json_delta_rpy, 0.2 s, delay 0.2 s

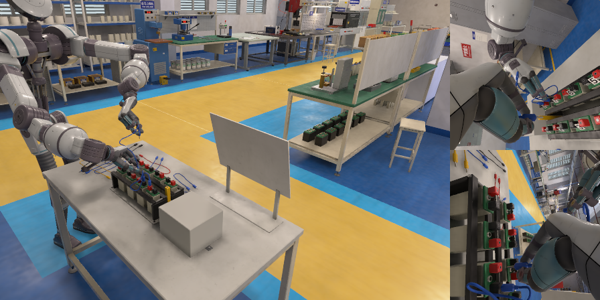R 868 -325 204, 56 38 -73, -42 90 15, 0, tips 22 46 152, 25 73 155, 9 56 79. L 788 -183 320, 67 -6 -74, -1 100 -9, 0, tips 22 -44 153, 24 -71 155, 9 -56 78. Base. Camera 1662 -1358 920, -30 85 -44, 94 35 3

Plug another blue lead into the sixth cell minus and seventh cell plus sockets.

{"right": {"position": {"x": 0.0, "y": -0.2, "z": -1.8}}}
